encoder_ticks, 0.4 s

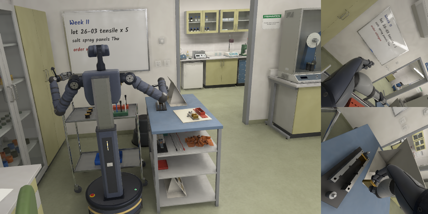R joints -13 54 29 104 41 -71 -7, 438 -601 983, -4 -34 -94, 100 -8 -1, 4, tips 16 36 125, 24 56 125, 7 54 126, -10 43 56, -22 42 50. L joints 16 32 32 118 85 -66 67, 508 327 1280, 36 -93 8, -93 -35 4, 96, tips 15 12 123, 21 -106 124, 4 -106 125, -13 -107 122, -28 -104 102. Torso joints 768. Base. Camera -1978 -177 1661, 94 -14 -31, -16 -99 -4
1901,2664,2378,3229,2515,1238,1964,4,16,36,125,24,56,125,7,54,126,-10,43,56,-22,42,50,2228,2407,2416,3389,3010,1298,2813,96,15,12,123,21,-106,124,4,-106,125,-13,-107,122,-28,-104,102,768,0,0,2048

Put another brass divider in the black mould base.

2122,2656,2121,3154,2419,1240,2071,0,17,48,121,23,51,124,6,47,122,-11,43,56,-22,42,50,2227,2407,2417,3389,3011,1297,2813,96,15,12,123,21,-106,124,4,-106,125,-13,-107,122,-28,-104,102,768,0,0,2048
